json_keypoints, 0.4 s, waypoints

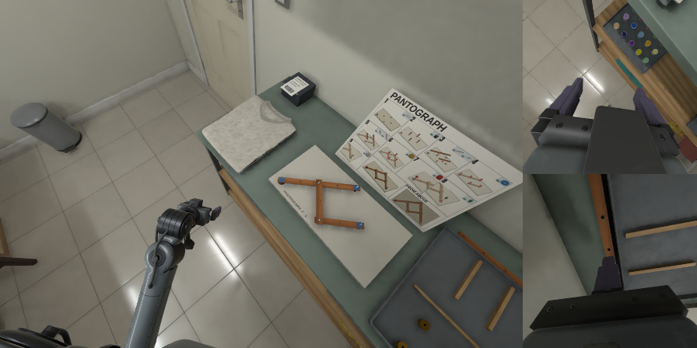R 391 -769 82, 0 1 -100, -80 60 0, 0. L 369 261 20, 47 2 -88, 1 -100 -2, 94. Base. Camera 220 14 728, 42 10 -90, 23 -97 0
{"right": {"points": [390.8, -770.2, 201.9, 398.8, -775.5, 81.9, 382.8, -763.4, 82.0]}, "left": {"points": [312.2, 259.1, 126.2, 369.0, 204.5, 19.2, 368.3, 318.4, 21.4]}, "base": [0.0, 0.0, 0.000]}

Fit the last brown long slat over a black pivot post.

{"right": {"points": [391.7, -770.5, 150.3, 399.9, -776.9, 30.4, 384.0, -764.8, 30.3]}, "left": {"points": [312.7, 258.0, 121.5, 369.4, 203.3, 14.5, 368.7, 317.3, 16.6]}, "base": [-0.1, -0.1, 0.000]}
